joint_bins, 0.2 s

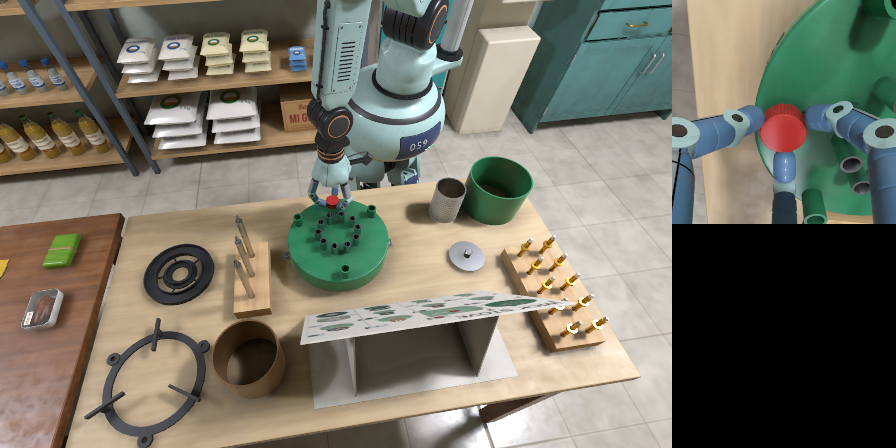R joints 65 37 134 27 9 -48, 134 -317 86, 0 0 -100, 72 -70 0, 34, tips 0 -25 146, 22 13 147, -21 13 146. Torso joints 317. Base. Camera 654 -610 766, -52 30 -80, 52 86 -1

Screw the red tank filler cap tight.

128 130 128 132 127 123 60 128 128 128 128 128 128 128 128 128 128 128 128 128
